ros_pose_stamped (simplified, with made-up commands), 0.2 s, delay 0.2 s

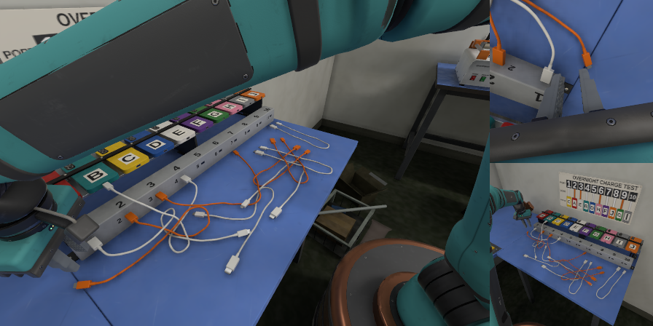R 821 42 71, 9 -15 -98, -4 99 -16, 22. Camera 526 227 403, 5 -80 -59, -100 -4 -2
pose: {position: {x: 0.8211, y: 0.0416, z: 0.0710}, orientation: {x: -0.025, y: 0.996, z: -0.078, w: 0.043}}
gripper: {position: 0.0219}

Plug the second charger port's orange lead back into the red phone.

pose: {position: {x: 0.8198, y: 0.0587, z: 0.0510}, orientation: {x: -0.066, y: 0.994, z: -0.082, w: 0.032}}
